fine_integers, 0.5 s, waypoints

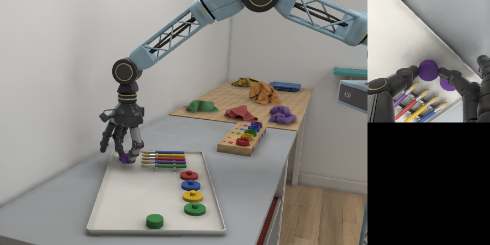R 901 -133 51, 1 0 -100, 53 -85 0, 34, tips 0 -30 175, 30 98 175, 0 27 178, -30 98 175. Base. Camera 962 1182 510, -18 -95 -25, -98 18 4
90083,-13265,5125,30177,8619,105,3401,0,-3017,17547,3034,9839,17528,0,2714,17797,-3034,9828,17534,0,0,0

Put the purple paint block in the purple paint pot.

79648,-20010,7327,29867,9586,58,1925,0,-2258,17369,3034,9789,17557,0,1527,17480,-3034,9778,17564,5,-4,-1
